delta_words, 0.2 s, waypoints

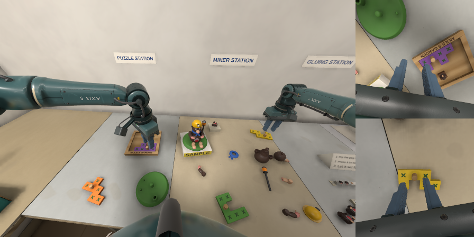R 477 422 455, -1 100 0, -100 -1 4, 31. L -117 370 315, 0 100 0, -69 0 72, 30. Base. Camera 489, 0 62 79, 100 0 0

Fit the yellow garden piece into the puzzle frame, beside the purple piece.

R down 7 tipaway 0 L right 0 tipaway 0 B500500500
